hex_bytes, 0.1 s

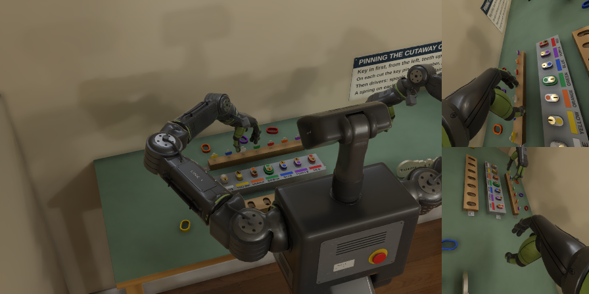R 450 1044 1382, 0 100 0, -95 0 32, 50, tips 15 14 124, 24 79 125, 6 79 125, -10 40 66, -22 39 59. L 41 1096 1378, -1 100 -2, -74 -2 -67, 54, tips 15 -13 124, 24 -82 125, 6 -82 125, -10 -41 64, -21 -39 58. Base. Camera 1998, -2 63 78, 100 4 0

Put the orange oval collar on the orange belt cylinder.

8008008008008008007978008008008008008008008008008008008008008008006DC8098038028096936C48008008008008008008008008008008008008008008007FF801802
